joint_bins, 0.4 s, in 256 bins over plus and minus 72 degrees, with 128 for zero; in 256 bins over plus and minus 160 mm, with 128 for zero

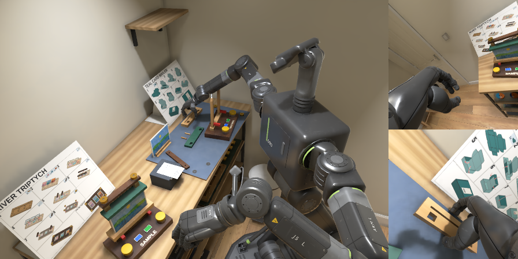R joints 79 102 -118 77 64 -22 42, 232 -764 881, -9 -10 -99, 75 -67 0, 60, tips 15 9 124, 24 84 125, 7 84 125, -10 40 66, -21 39 60. L joints 87 73 -59 119 74 -72 35, 459 293 1227, 25 -5 -97, -95 20 -25, 12, tips 15 -33 124, 24 -61 126, 7 -60 126, -10 -40 66, -21 -39 60. Torso joints 374. Base. Camera 502 686 1860, -16 -79 -59, -97 24 -7

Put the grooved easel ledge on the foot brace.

127 125 124 126 125 132 134 160 128 128 128 128 128 128 128 128 128 128 128 128 128 128 128 128 128 128 128 128 128 128 33 128 128 128 128 128 128 128 128 128 128 128 128 128 128 128 128 128 128 128
